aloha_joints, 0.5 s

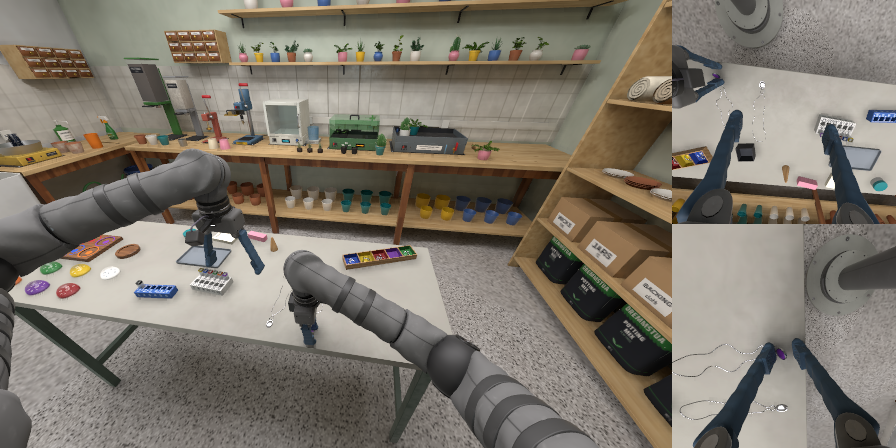R joints 54 -9 -68 80 97 -134 28, 440 155 16, 1 0 -100, -99 -13 -1, 26. L joints 89 66 -78 110 137 -125 87, 475 360 210, 0 0 -100, 0 100 0, 124. Camera 107 17 625, 81 16 -56, 19 -98 0
[1.549, 1.152, -1.365, 1.912, 2.388, -2.177, 1.527, 1.00, 0.934, -0.158, -1.189, 1.395, 1.698, -2.342, 0.485, 0.21]

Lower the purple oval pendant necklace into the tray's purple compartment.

[1.549, 1.153, -1.365, 1.912, 2.388, -2.177, 1.527, 1.00, 0.927, -0.159, -1.187, 1.382, 1.691, -2.334, 0.470, 0.00]
